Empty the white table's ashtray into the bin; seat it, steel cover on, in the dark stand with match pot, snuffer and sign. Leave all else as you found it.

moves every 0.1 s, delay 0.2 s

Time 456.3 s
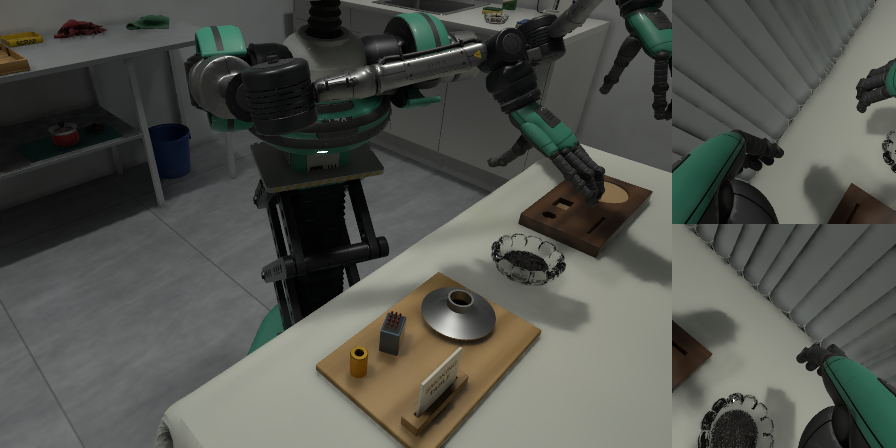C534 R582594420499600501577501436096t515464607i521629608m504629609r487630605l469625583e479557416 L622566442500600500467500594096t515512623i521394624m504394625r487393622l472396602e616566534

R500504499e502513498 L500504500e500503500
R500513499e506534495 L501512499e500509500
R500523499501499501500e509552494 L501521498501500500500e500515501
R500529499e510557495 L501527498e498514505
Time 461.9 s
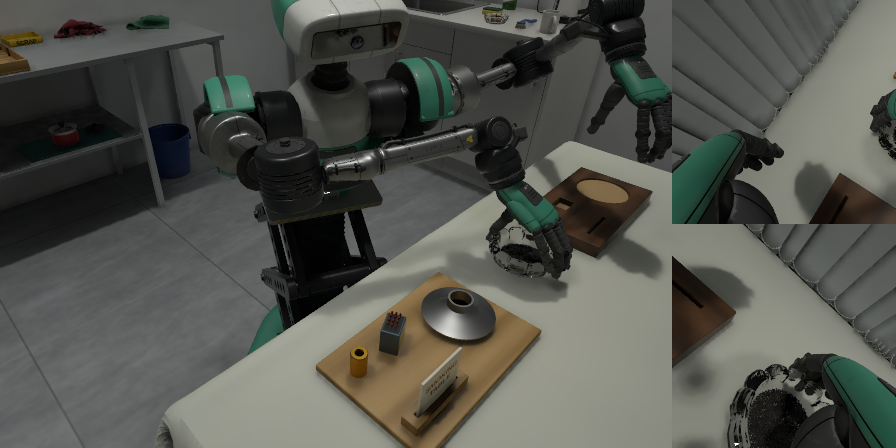C534 R583625419499600500577501436096t515483620i521615619m503608625r487611619l472603603e482584408 L622585442500600500467500594096t515512623i521394624m504394625r487393622l472396602e613579538

R482450495m502490501r501496502e483474498
R467462489500503500500
R454477485500505500500
R446487483500506500500r500493502
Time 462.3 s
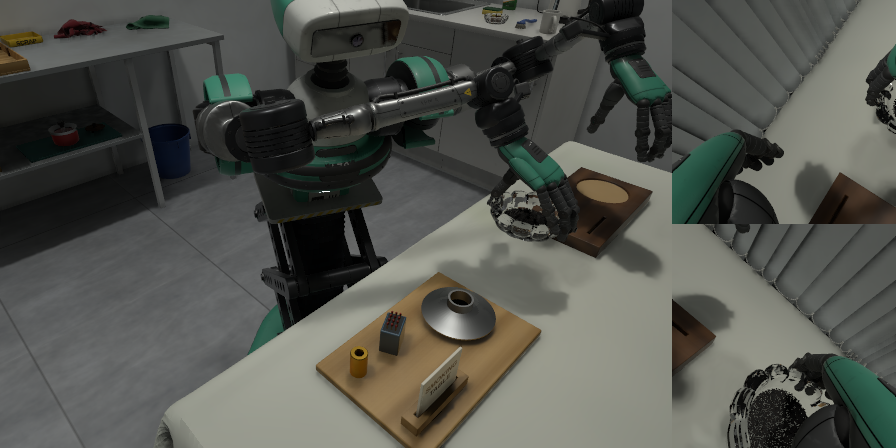C534 R578606418500600500576500436096t515483620i521615619m504608625r487611619l472603603e478569410 L622585442500600500467500594096t515512623i521394624m504394625r487393622l472396602e613579538

R444494483500505501500e450500483
R444499483500505501500e449502487
R444499482500505501500e447504490
R444499482501505501500e447505494
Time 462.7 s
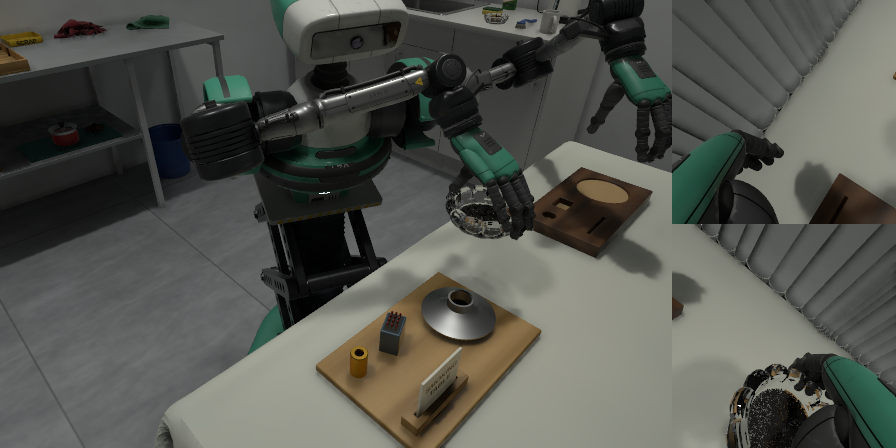C534 R556602411500600500571500430096t515483620i522615619m504608625r487610620l472603603e460568403 L622584442500600500467500594096t515512623i521394624m504394625r487393622l472396602e613579538

R444499482501505501500e447506498
R444500483500505501500e446510501
R444500483500505500500e446510506
R444500483500505500500e445510511
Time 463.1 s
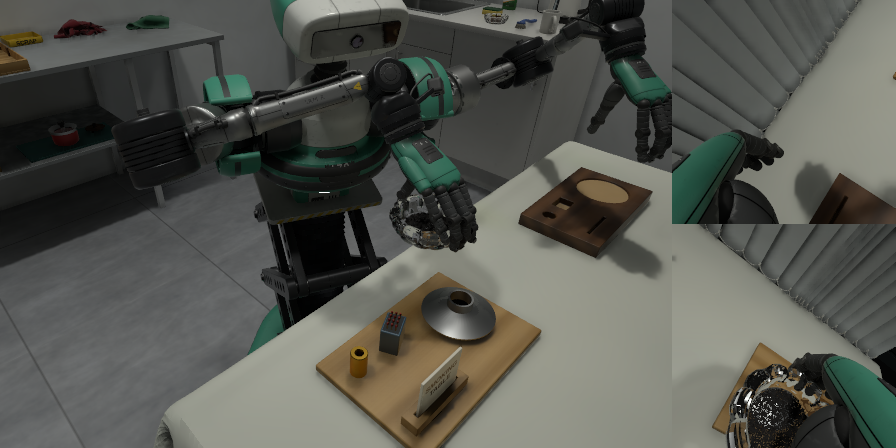C534 R534602404500600500566500425096t515483620i522615619m504608625r487610620l472603603e438570401 L622585442500600500467500594096t515512623i521394624m504394625r487393622l472396602e613579538

R444499482500505501500
R444499482500505501500
R444499482500504501500
R444500482500505501500
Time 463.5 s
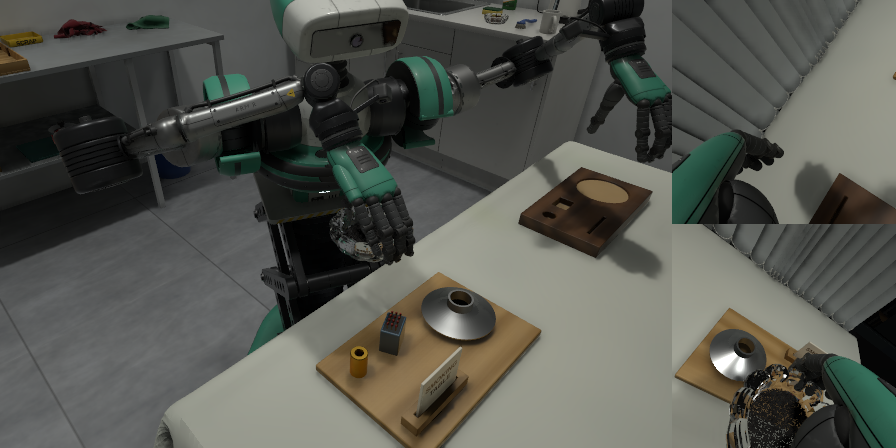C534 R508602396501600500560500420096t515483620i522615619m504608625r487610620l472603603e410576407 L622584442500600500467500594096t515512623i521394624m504394625r487393622l472396602e613579538

R445499483500505501500
R448499484500505500500
R452499485500504500500
R458499487500503501500
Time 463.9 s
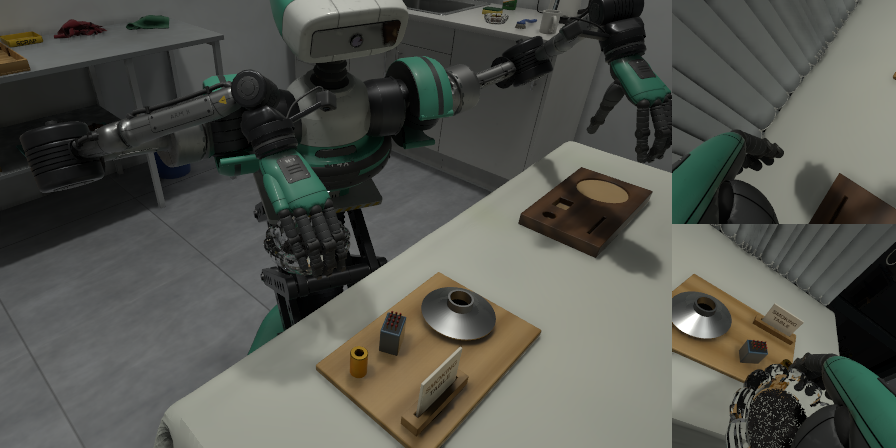C534 R488602390500600500555500416096t515483620i522615619m504608625r487610620l472603603e395581417 L622585442500600500467500594096t515512623i521394624m504394625r487393622l472396602e613579538

R465498489500503501500i498485505m500491501r502493502
R479498493
hold
hold
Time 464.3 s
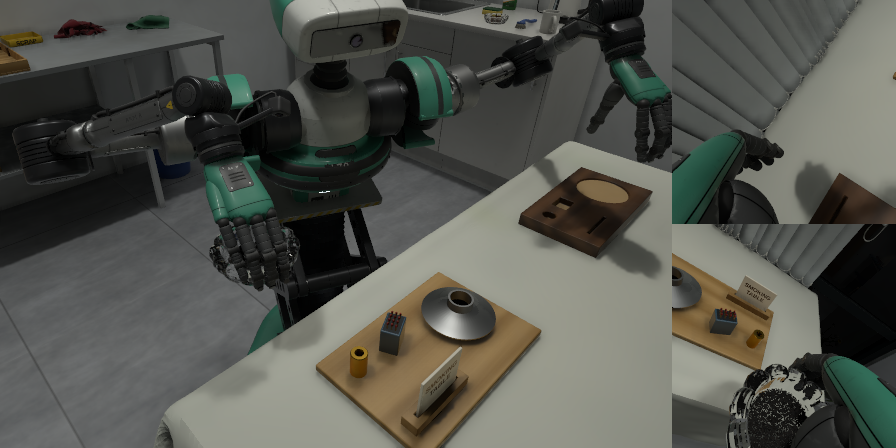C534 R471602385500600500551500414096t515483620i521615619m504608625r487610620l472603603e382586431 L622584442500600500467500594096t515512623i521394624m504394625r487393622l472396602e613579538

R501498501
hold
hold
hold
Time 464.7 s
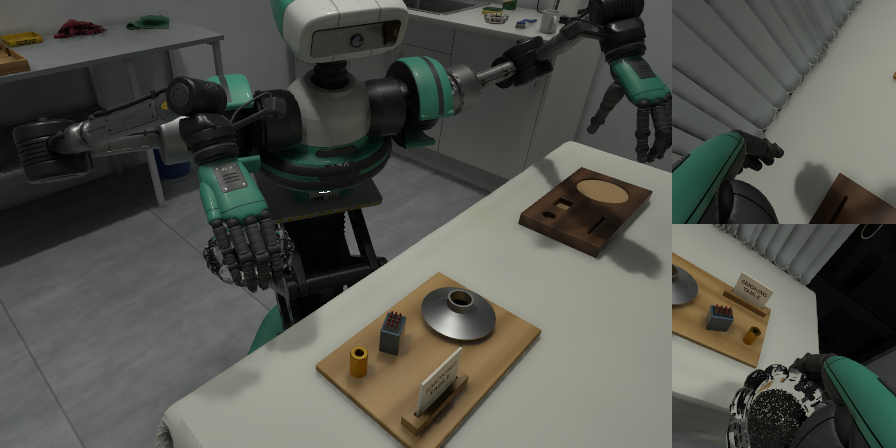C534 R471602385500600500551500414096t515483620i521615619m504608625r488610620l472603603e382586431 L622585442500600500467500594096t515512623i521394624m504394625r487393622l472396602e613579538

R484504498500501500500
R466511496500502500500
R451516494500503500500
R446516494500503500500e477512549
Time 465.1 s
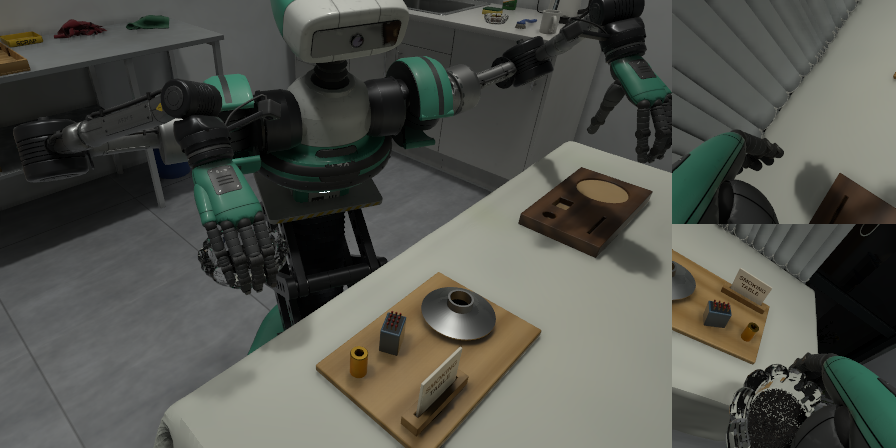C534 R467604384500600500550500413096t515483620i521615619m504608625r488610620l472603603e381586432 L622585442500600500467500594096t515512623i521394624m504394625r487393622l472396602e613579538

R445517494500504500500e482514548
R445518494500504500500
R445518493499503500500
R445519494499503501500
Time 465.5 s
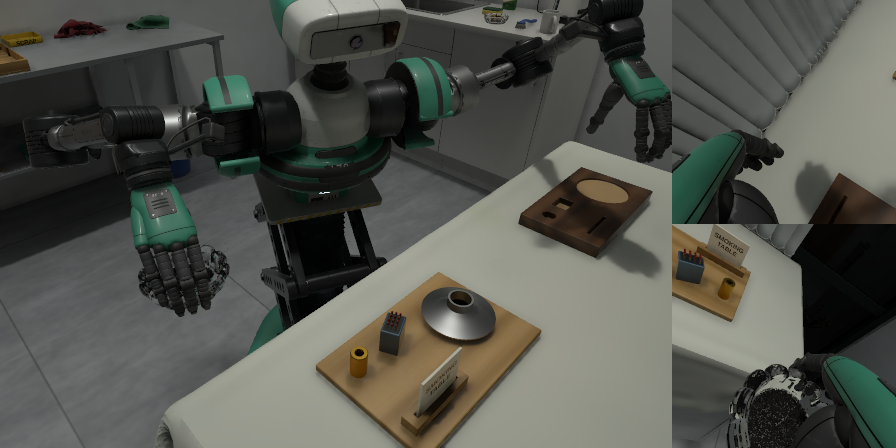C534 R445612382500600501546500411096t515483620i521615619m504608625r488610620l472603603e372591452 L622584442500600500467500594096t515512623i521394624m504394625r487393622l472396602e613579538

R446520494500503501500e497507534
R447524495500503501500e499508531
R452530496500501504500
R457536499500499508500
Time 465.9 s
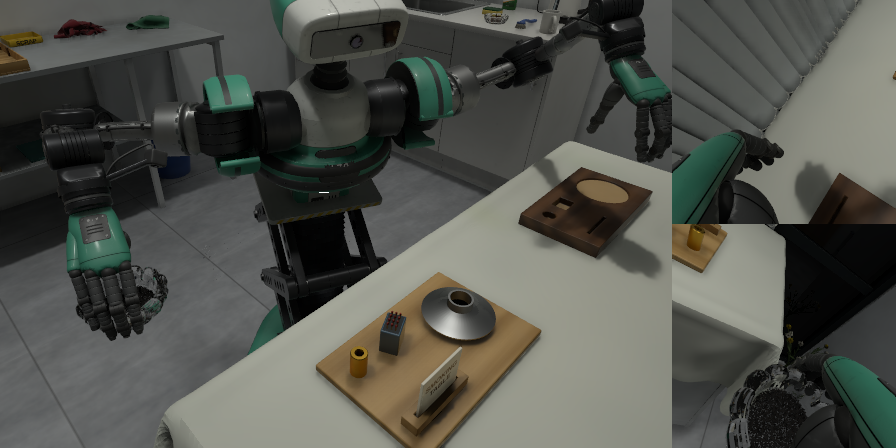C534 R423621379500600500543500410096t515483620i521615619m504608625r488610620l472603603e370595469 L622584442500600500467500594096t515512623i521394624m504394625r487393622l472396602e613579538

R463540500499497511500
R467544502499495512500t498519503m501491501r501492503e501500513
R470547503499494512500e501500510
R470548503499495512500e501499506
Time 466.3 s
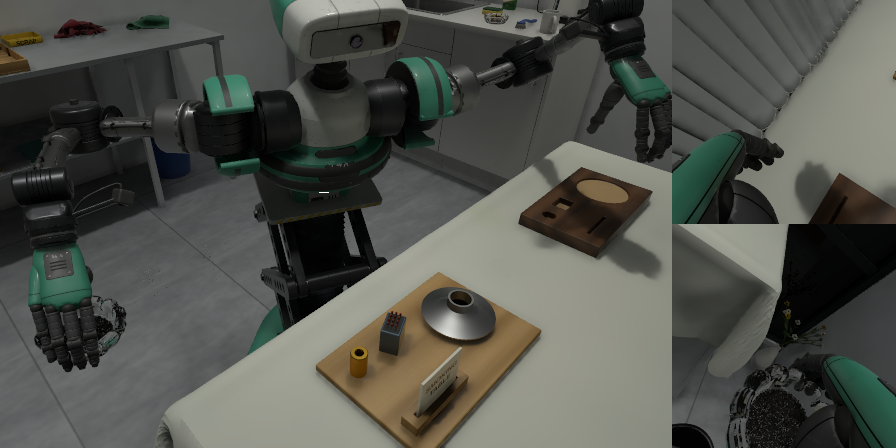C534 R405637378489599500545505411096t515483620i521615619m504608625r488610620l472603603e371595478 L622584442500600500467500594096t515512623i521394624m504394625r487393622l472396602e613579538

R471548503500495512500t496517503r501490503e500497503
R471547503500495512500e500498498
R471548504500494512500
R471548504499494512500t494517503r502489503
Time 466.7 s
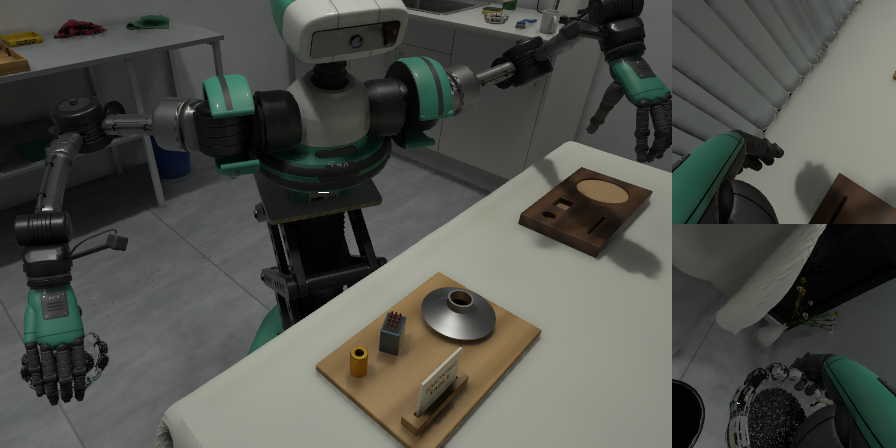C534 R392657379473596499550513414096t517484621i521615619m504608625r487610620l472603603e371595481 L622584442500600500467500594096t515512623i521394624m504394625r487393622l472396602e613579538

R473548503499495512500
R475549503499495513500e499503485
R483546502499494515500e499507484
R491542501498494517500t493517503i499484506
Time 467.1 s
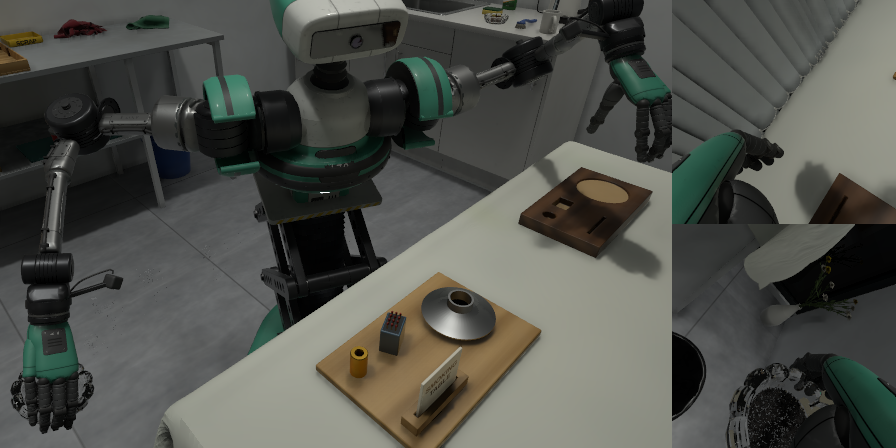C534 R379678381458591495554521418096t517484621i521615619m504608625r487610620l472603603e370594478 L622584442500600500467500594096t515512623i521394624m504394625r487393622l472396602e613579538

R499536500497495519500e501510475
R503534501496495520500e502507470 Le500500499
R507530500496495520500e504502461
R508525499495495519500e508498454
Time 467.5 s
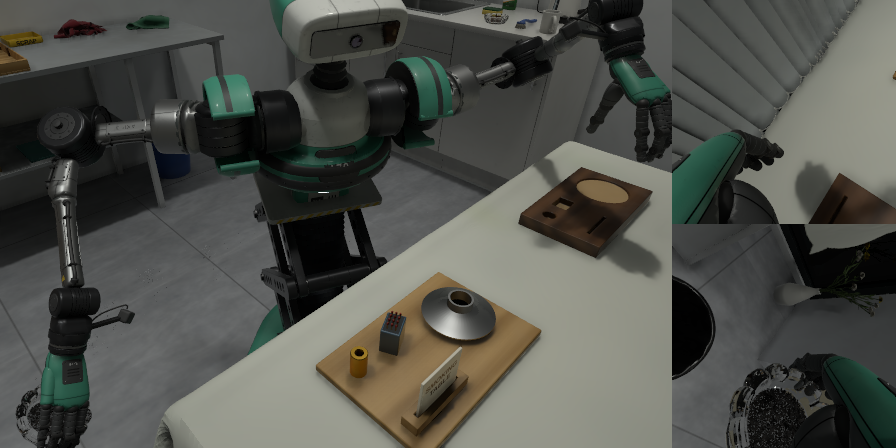C534 R374696381437577490553533422096t516483621i521615619m504608625r488610620l472603603e370597469 L622585442500600500467500594096t515512623i521394624m504394625r487393622l472396602e613579538

R508523500495496519500e513501446
R508518499495498520500e519505444
R509515500495499520500t492517503e523512448
R509512500495499520500e524519457
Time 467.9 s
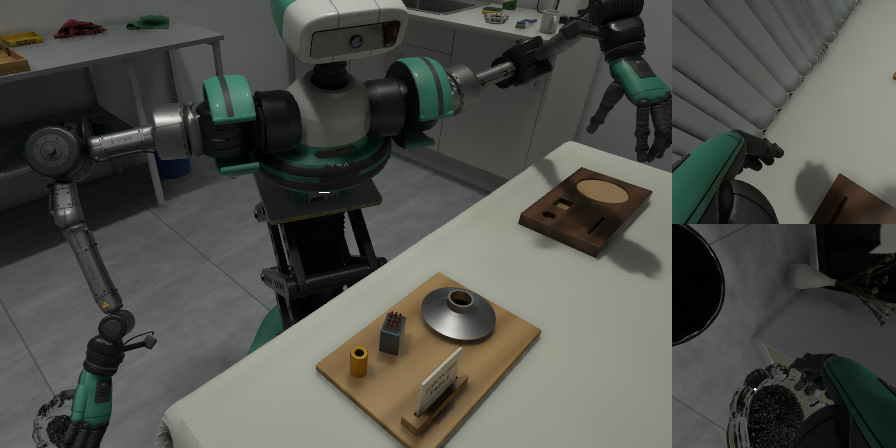C534 R376706381420556481548542423096t516483621i522615619m505608625r488610620l472603603e373597451 L622584442500600500467500594096t515512623i521394624m504394625r487393622l472396602e613579538

R510509501495499520500e525524465
R509507502495500520500e525528472
R509506502494500520500e524531479
R509506502495500520500e522534487
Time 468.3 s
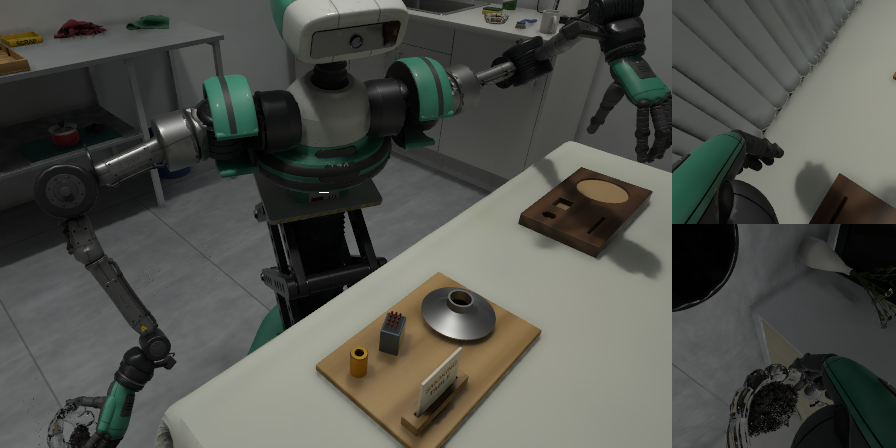C534 R379711381407530477536548420096t515483621i522615619m505608625r488610620l472603603e382604432 L622584442500600500467500594096t515512623i521394624m504394625r487393622l472396602e613579538

R510504502495500520500e521534493
R509503503495500520500e523533494
R509502503495500520500
R509501502495500520500
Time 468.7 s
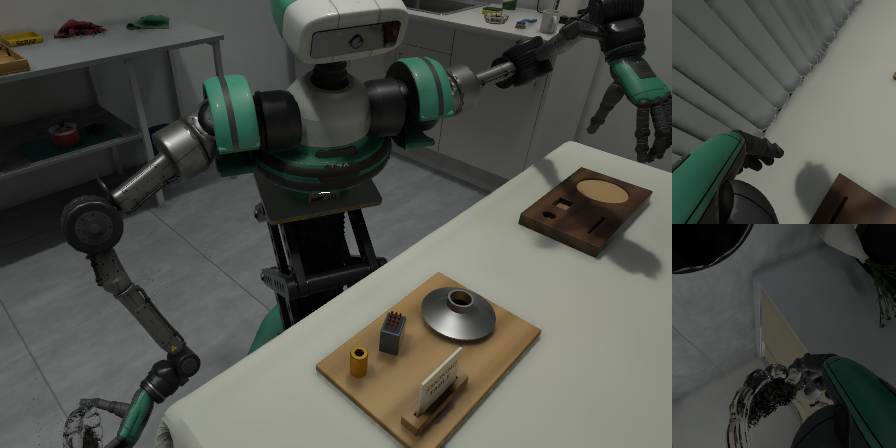C534 R383712382403502476521550416096t515483621i522615619m505608625r488610620l472603603e392618425 L622584442500600500467500594096t515512623i521394624m504394625r487393622l472396602e613579538

R509500501495499520500
R509499502495499520500
R509497503495500519500t494517503
R509495502495500519500
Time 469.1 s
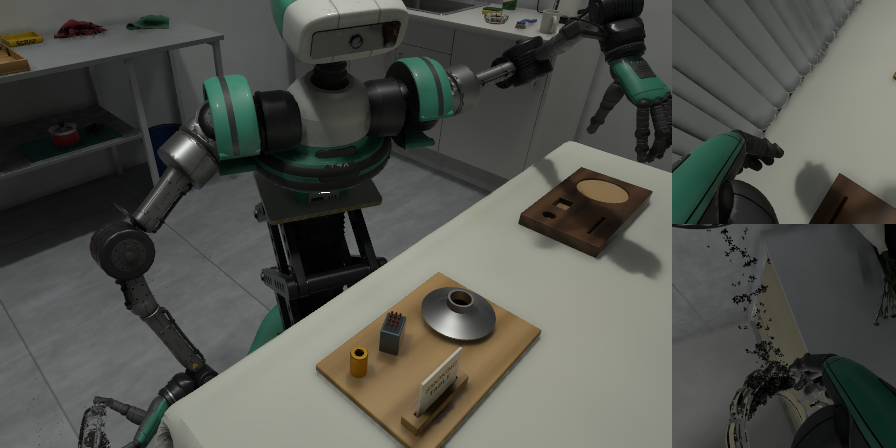C534 R387712383408469477506548412096t515483620i522615619m505608625r488610620l472603603e406634423 L622584442500600500467500594096t515512623i521394624m504394625r487393622l472396602e613579538

R508493502495500519500
R508492502495500520500
R508492502495500520500
R508492502495500518500
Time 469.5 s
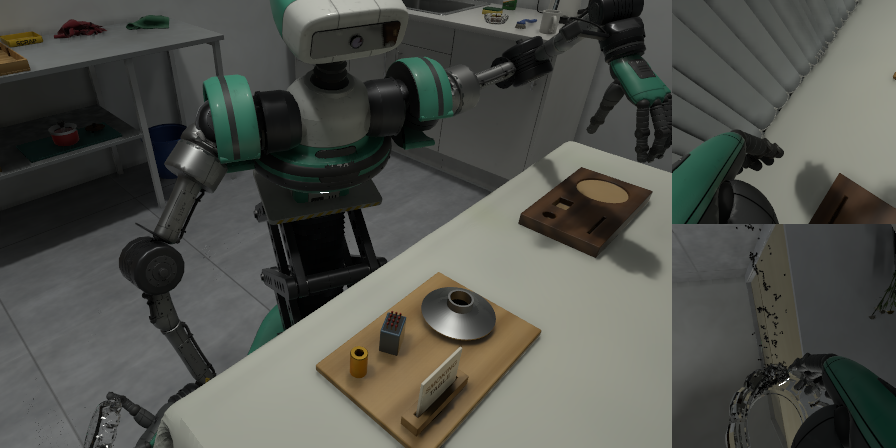C534 R391710384418446480494542410096t515483620i522615619m505608625r488610620l472603603e413641425 L622584442500600500467500594096t515512623i521394624m504394625r487393622l472396602e613579538

R504494501497500511500
hold
R499498500t495517503
hold
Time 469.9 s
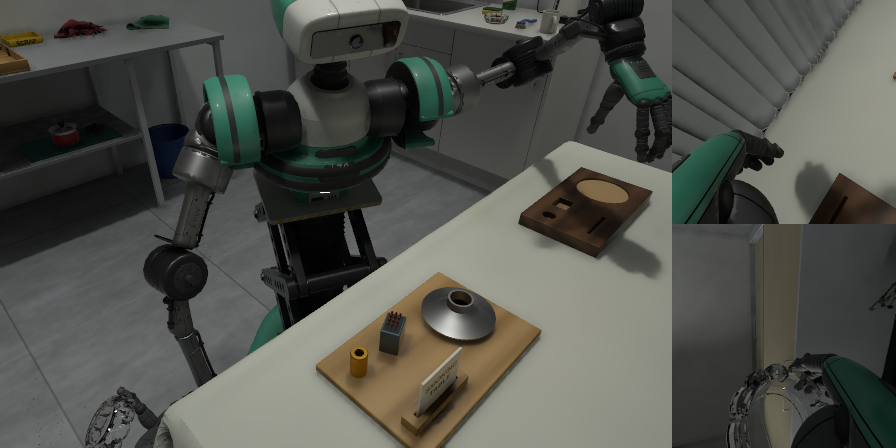C534 R394707385431429483486535408096t515483620i522615619m504608625r488610620l472603603e422649429 L622584442500600500467500594096t515512623i521394624m504394625r487393622l472396602e613579538

hold
hold
hold
hold
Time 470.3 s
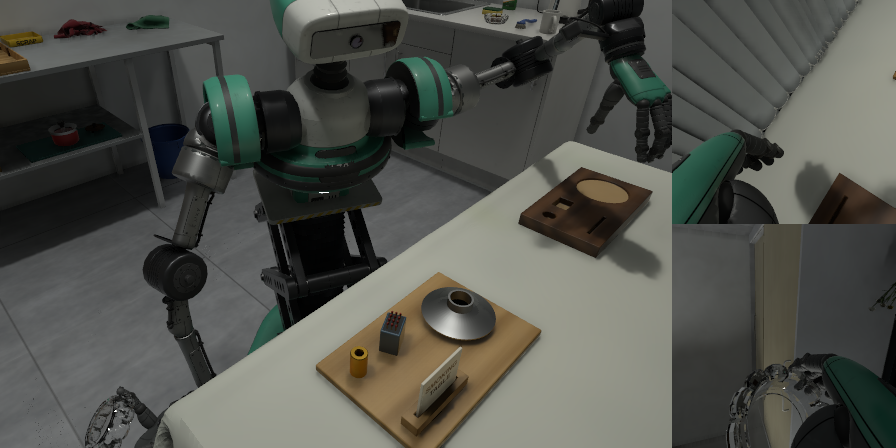C534 R394707385431429483486536408096t515483621i522615619m504608625r488610620l472603603e422649429 L622584442500600500467500594096t515512623i521394624m504394625r487393622l472396602e613579538

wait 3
R500499500500500499500t496517503i498484505
R497499499502500493500
R494500498504499485500
R491499497504499481500
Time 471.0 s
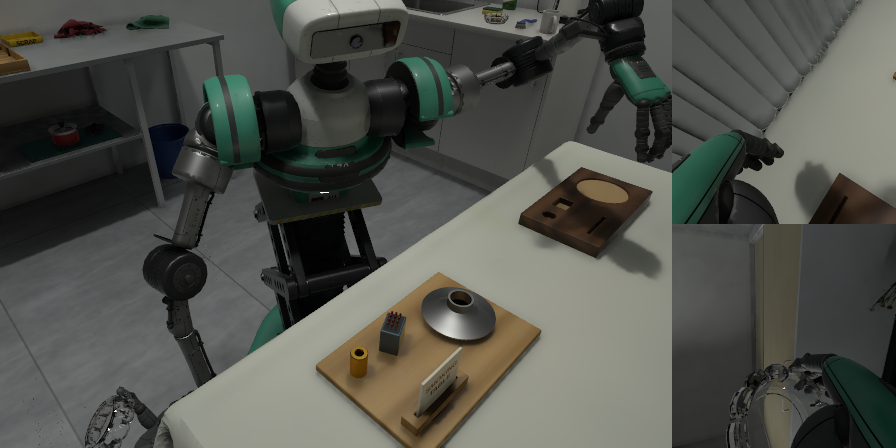C534 R394707385431430483486536408096t515483621i522615619m504608625r488610620l472603603e422649429 L622584442500600500467500594096t515512623i521394624m504394625r487393622l472396602e613579538

R492499498505500481500
R491498498505500481500
R491498498505500481500
R491497497504500481500
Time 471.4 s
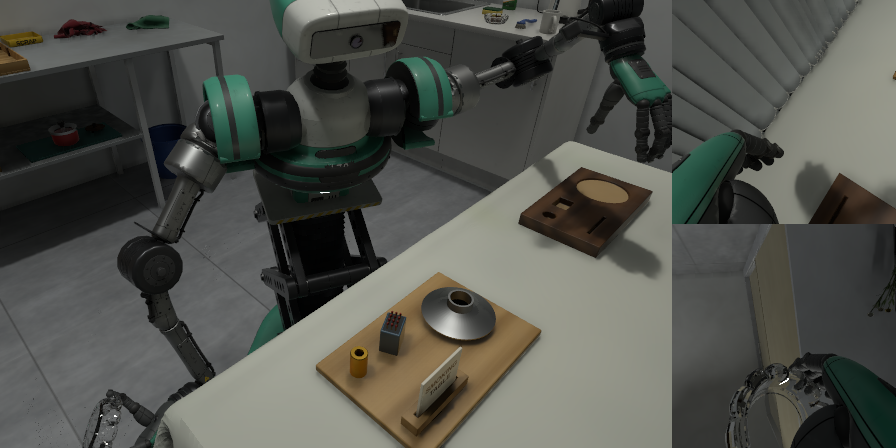C534 R390708383417449478497544410096t516483621i522615619m505608625r488610620l472603603e411639424 L622584442500600500467500594096t515512623i521394624m504394625r487393622l472396602e613579538

R492496497504500481500
R491495497505500481500
R491493498505500481500
R491492498505500481500
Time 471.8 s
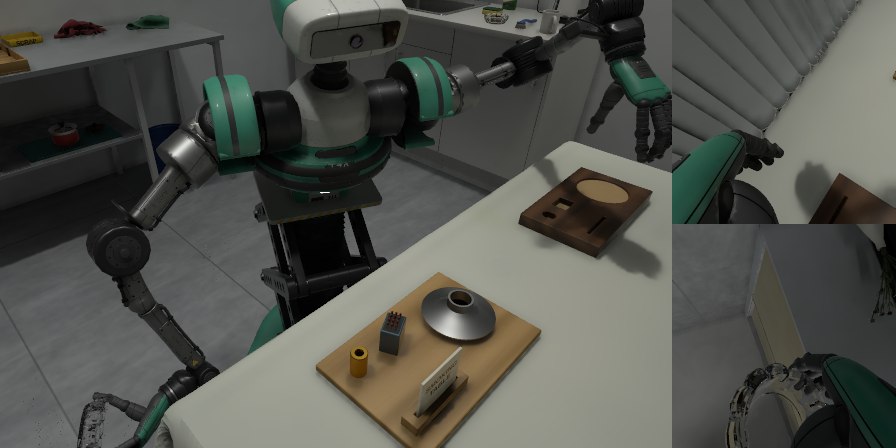C534 R387708382406476476510548413096t516483621i522615619m505608625r488610620l472603603e400628424 L622584442500600500467500594096t515512623i521394624m504394625r487393622l472396602e613579538

R491491499505500481500t493516503r502488503
R491490498505500481500
R491489498505501481500
R491487499505501481500
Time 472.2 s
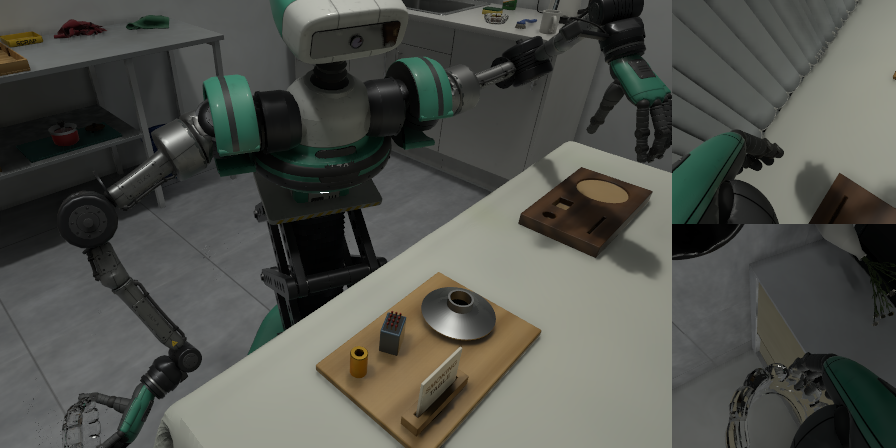C534 R383707381403504475524550417096t516483621i522615619m505608625r488610620l472603603e388615429 L622584442500600500467500594096t515512623i521394624m504394625r487393622l472396602e613579538

R492485499504500481500
R491484499504500481500
R492483499505501481500
R492480499505502481500
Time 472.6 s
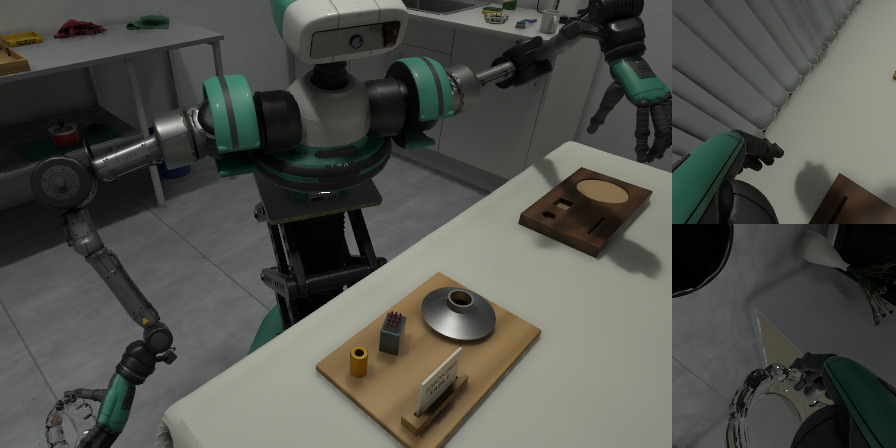C534 R380703381408532477537547420096t516483620i522614619m505608625r488609620l472603603e378603439 L622584442500600500467500594096t515512623i521394624m504394625r487393622l472396602e613579538

R493478499504503481500
R493475499503503480500
R494474500503503480500
R494472500503504481500
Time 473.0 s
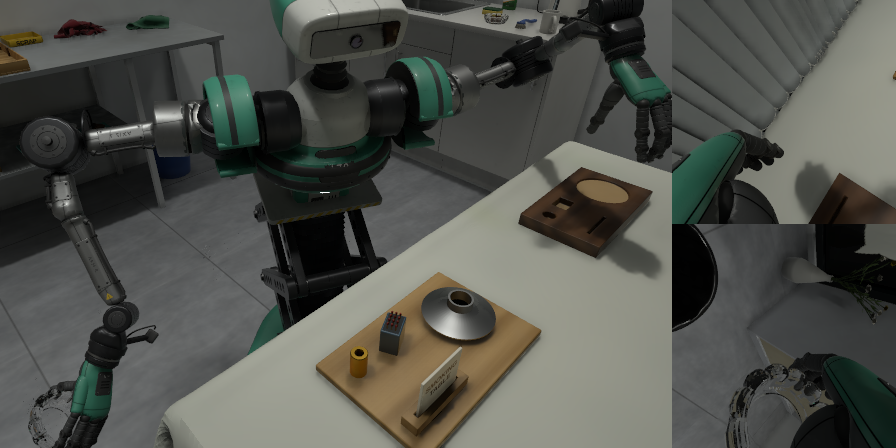C534 R376696380422560482549540422096t516483620i522614619m505608625r488609620l472603603e372589455 L622584442500600500467500594096t515512623i521394624m504394625r487393622l472396602e613579538

R495471499504504481500e499480522
R497470499503503481500
R501468498503503481500
R508460497502505483500
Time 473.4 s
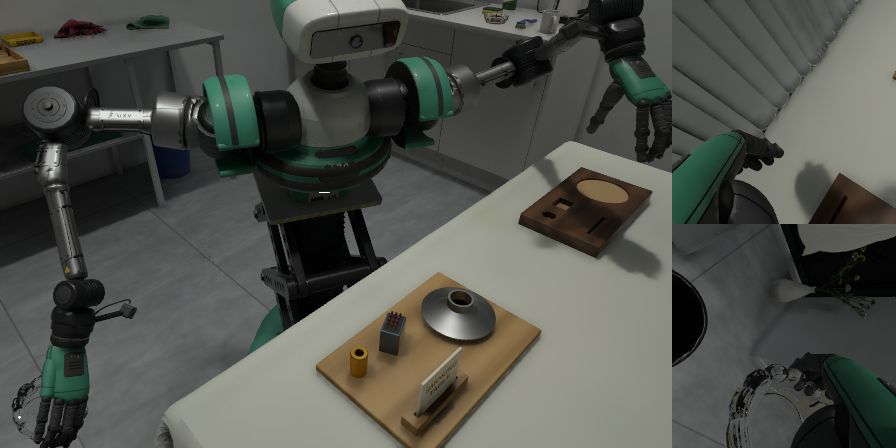C534 R375687380439578489554531422096t516483620i522614619m505608625r488609620l472603603e371583462 L622584442500600500467500594096t515512623i521394624m504394625r487393622l472396602e613579538

R515453497501506486500
R523450498501506487500
R528450499501506488500
R531450499500505488500
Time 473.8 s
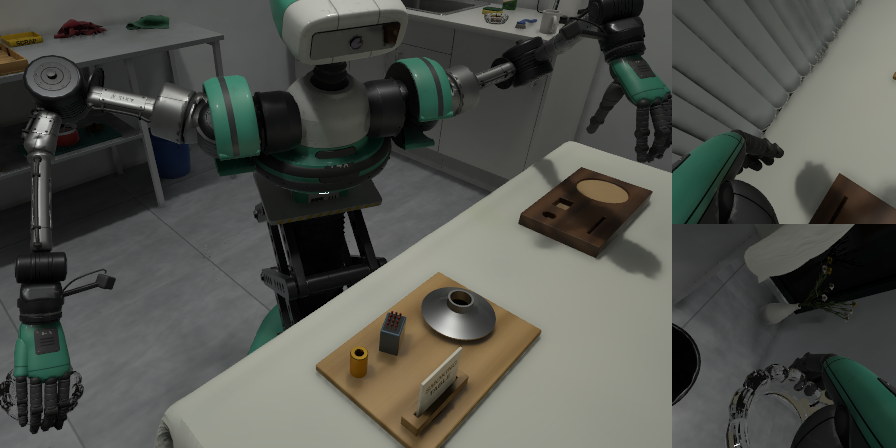C534 R378672380459591494556520419096t515483620i522614619m505608625r488609620l472603603e374571467 L622584442500600500467500594096t515512623i521394624m504394625r487393622l472396602e613579538

R531451499501505489500
R531451499501506489500
R532451499501506489500
R531450499501506488500
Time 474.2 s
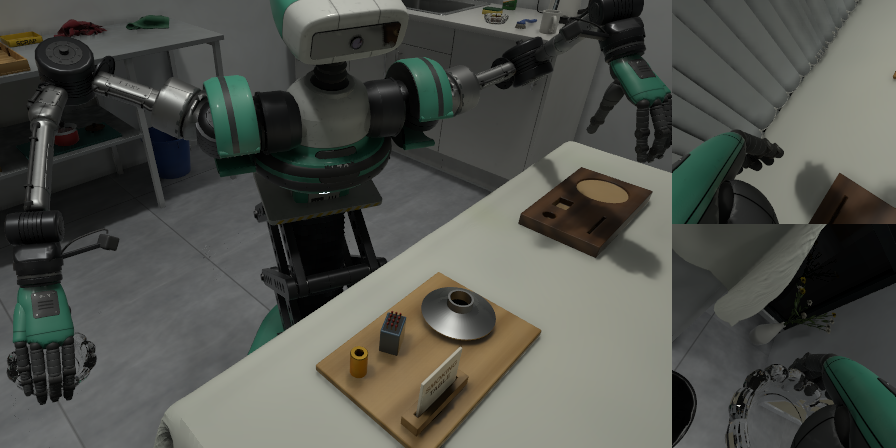C534 R391652379474596497552511415096t515482620i521614619m504608625r488609620l472603603e375566475 L622584442500600500467500594096t515512623i521394624m504394625r487393622l472396602e613579538

R531450498501505488500
R533452498500505488500
R536455499500505489500
R541459501501502493500
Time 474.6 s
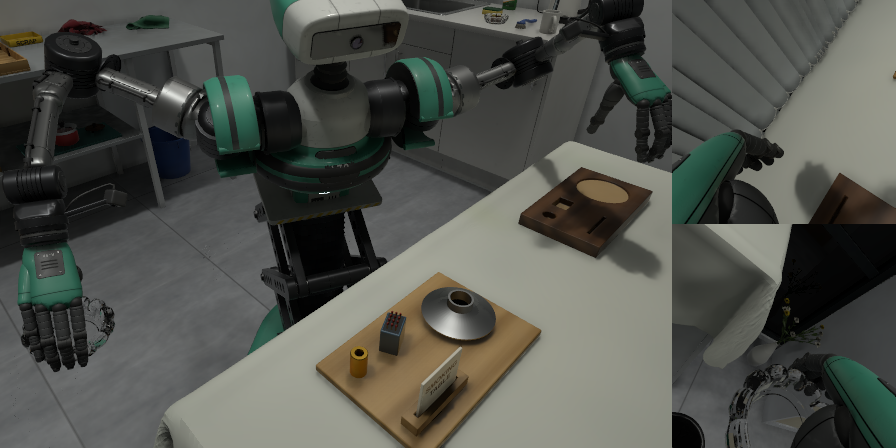C534 R404632378489599499546505411096t515482620i521614619m504608625r488610620l472603603e376565479 L622584442500600500467500594096t515512623i521394624m504394625r487393622l472396602e613579538

R546464501501499496500
R550470502500497498500
R552473502500496499500
R551476503500495500500
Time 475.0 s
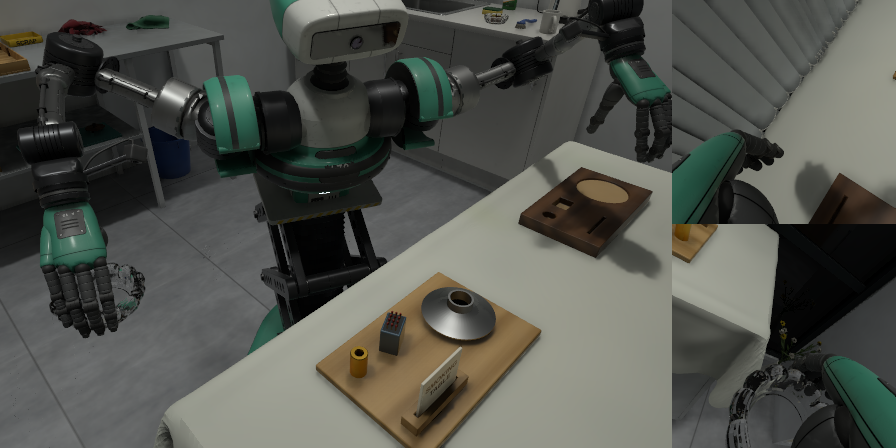C534 R421616378499600500543500410096t515482620i521614619m504608625r488610620l472603603e376564477 L622584442500600500467500594096t515512623i521394624m504394625r487393622l472396602e613579538

R547478502500495500500
R541481502500496499500
R534483502500497499500
R521489502
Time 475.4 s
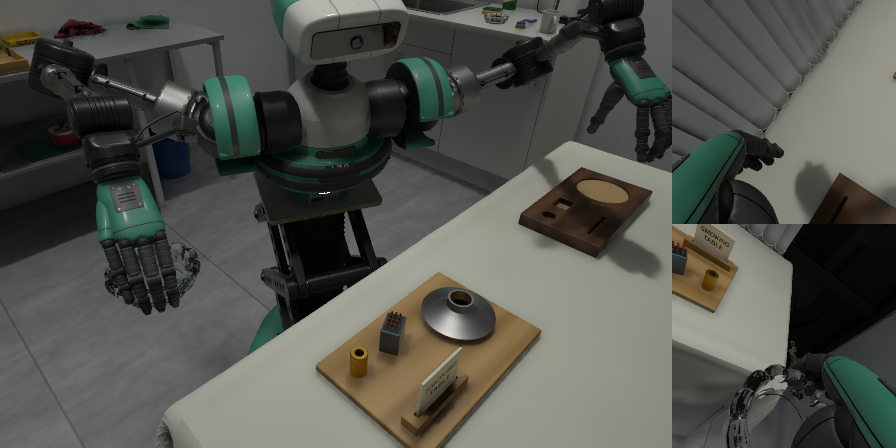C534 R441606379499600500549501413096t515482620i521614619m504608625r488610620l472603603e376564466 L622584442500600500467500594096t515512623i521394624m504394625r487393622l472396602e613579538

Rt496517503m500492501r501489503
hold
hold
hold
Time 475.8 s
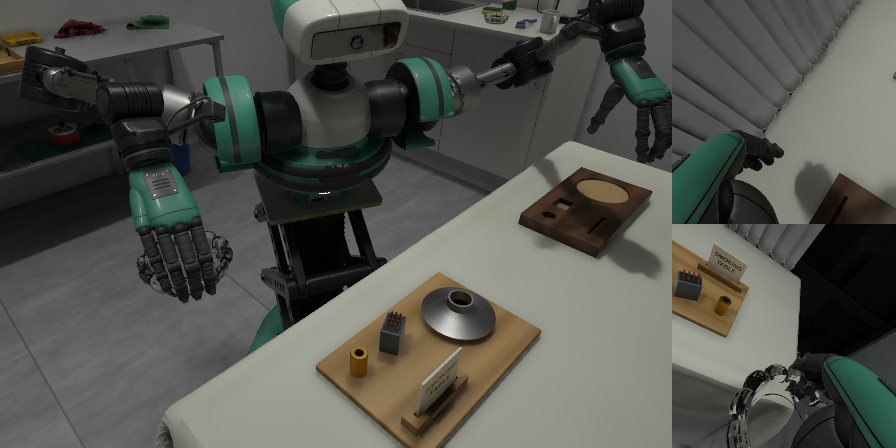C534 R450602379500600500551500414096t515483620i521614619m504608625r488610620l472603603e377565458 L622585442500600500467500594096t515512623i521394624m504394625r487393622l472396602e613579538

hold
B500503507
B499509520
B498516535
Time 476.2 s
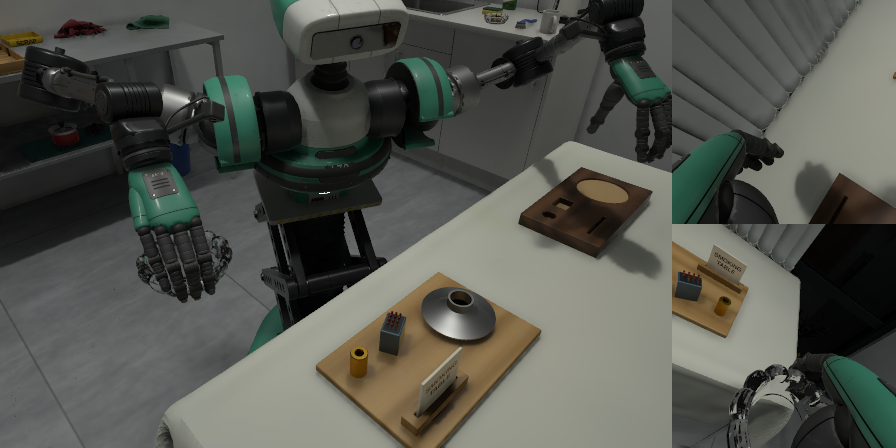C534 R451602379500600500551500414096t515483620i521614619m504608625r487610620l472603603e377565458 L622584442500600500467500594096t515512623i521394624m504394625r487393622l472396602e613579539

B498523548
B497528559
B496532568
B495534573
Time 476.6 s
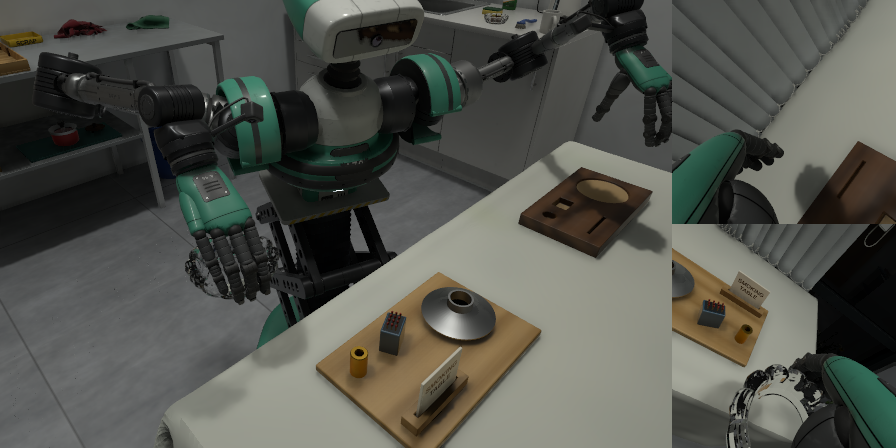C534 R471602378500600500560500420096t515483620i521614619m504608625r487610620l472603603e387565451 L635584460500600500457500590096t515512623i521394624m504394625r487393622l472396602e615579551

B495535577
B494535577
B495534575
B496532569
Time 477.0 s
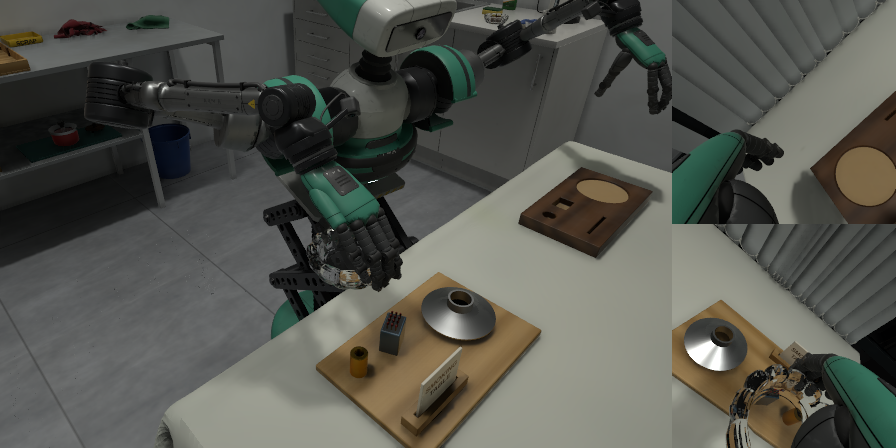C534 R511602384500600500576500435096t515483620i521614619m504608625r487610620l472603603e413565438 L654585499500600500439500579096t515512623i521394624m504394625r487393622l472396602e615579583

R499498500 B497528560
B497523549
L498499499500500500500 B498516536
B499510523
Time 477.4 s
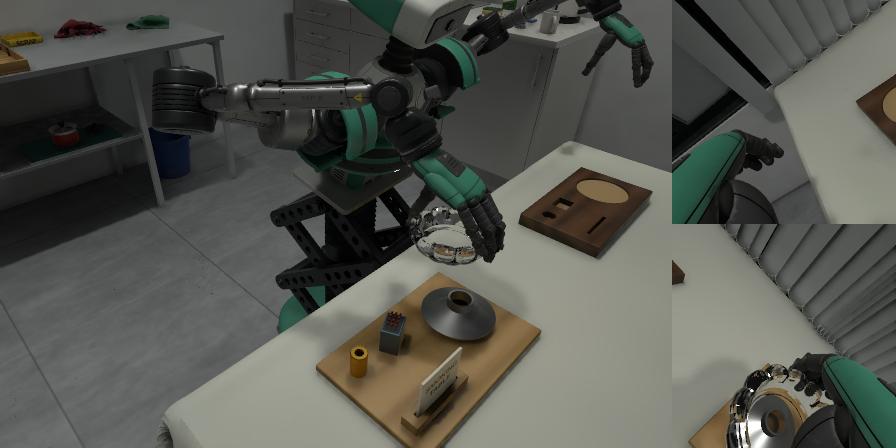C534 R546602397500600500587500450096t515483620i521614619m504608625r487610620l472603603e440565430 L664585537500600499425500566096t515512623i521394624m504394625r487393622l472396602e609579613

hold
hold
hold
hold
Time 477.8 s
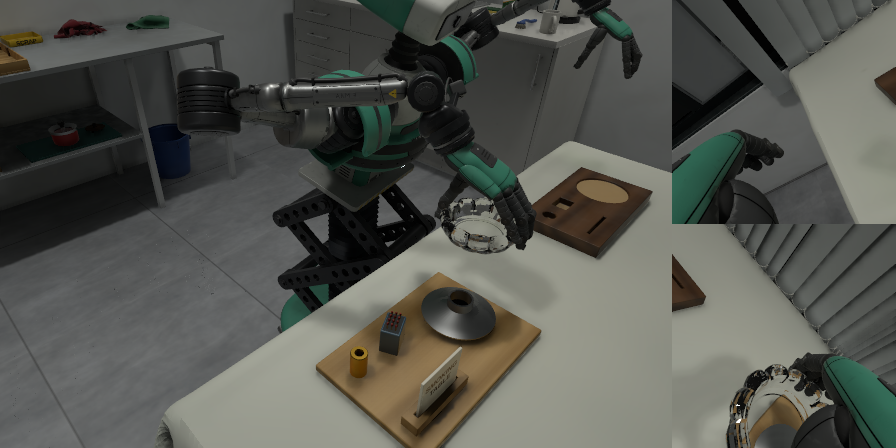C534 R555602402500600500589500455096t515483620i521614619m504608625r487610620l472603603e450565429 L665585548500600499421500562096t515512623i521394624m504394625r487393622l472396602e605579624

hold
hold
Re500510494
R499499500e502523487
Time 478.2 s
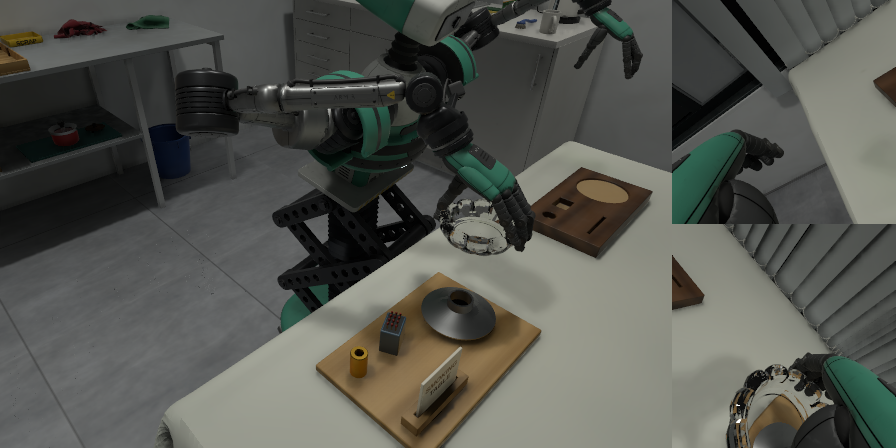C534 R554602402500600500589500455096t515483620i521614619m504608625r487610620l472603603e450565429 L665585548500600499421500562096t515512623i521394624m504394625r487393622l472396602e606579623

Re505532482
Re505532483
Re506527486
Re506522489
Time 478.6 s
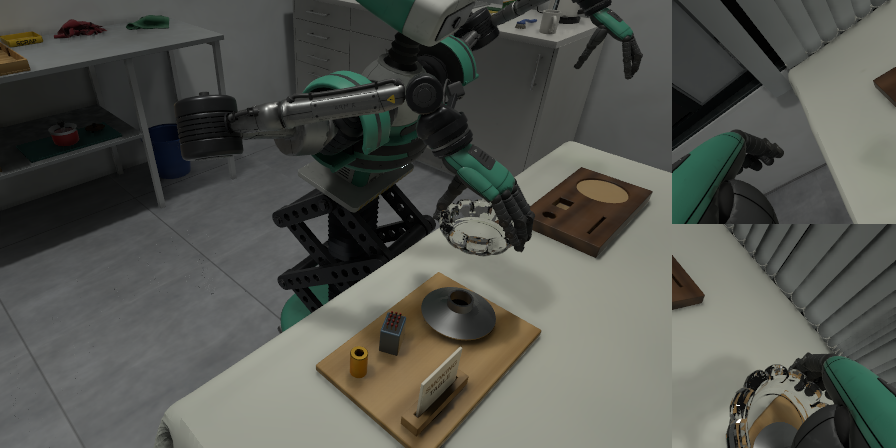C534 R554602402500600500589500455096t515483620i521614619m504608625r487610620l472603603e450573424 L665585547500600499421500562096t515512623i521394624m504394625r487393622l472396602e606579623

R499499501e506519491
Re505515493
Re504513494
hold
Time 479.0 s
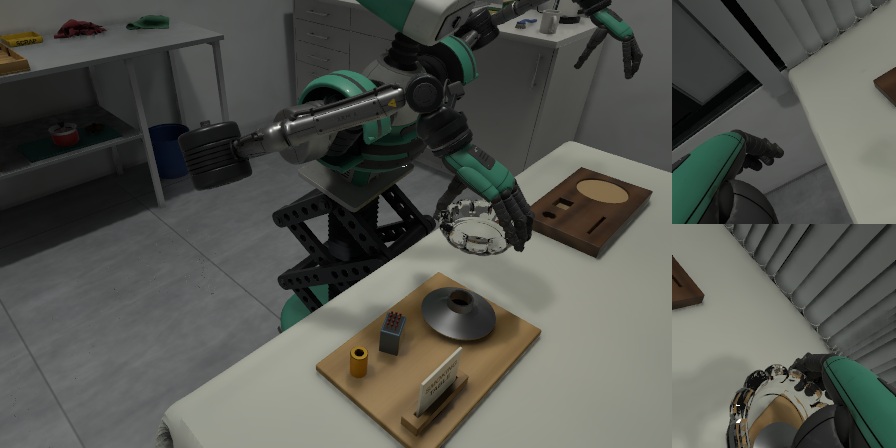C534 R554602402500600500589500455096t515483620i521614619m504608625r487610620l472603603e452582420 L665585547500600499421500562096t515512623i521394624m504394625r487393622l472396602e606579623

R500499501501500500500e503507496
Re503507496
hold
R506499506500499500500t497516503
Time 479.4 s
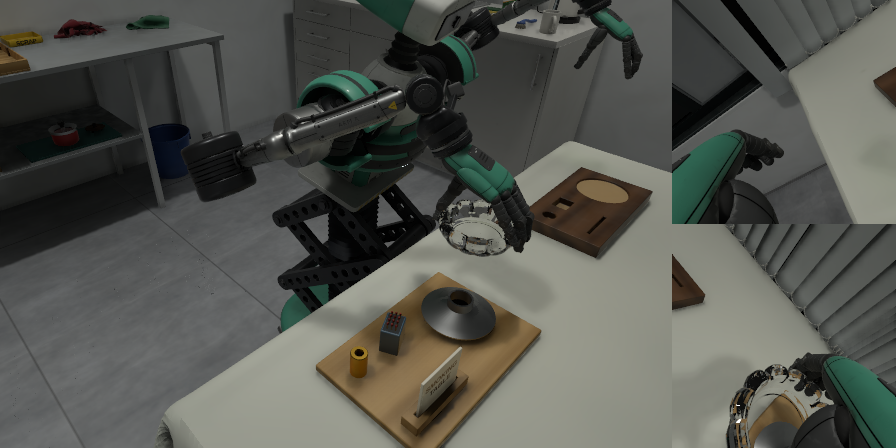C534 R554602402500600500589500455096t515483620i521614619m504608625r487610620l472603603e454586418 L665585548500600499421500562096t515512623i521394624m504394625r487393622l472396602e605579624

R514500513500498501500
R523500520499497501500
R529501525499496500500
R534501530500495500500e538506479
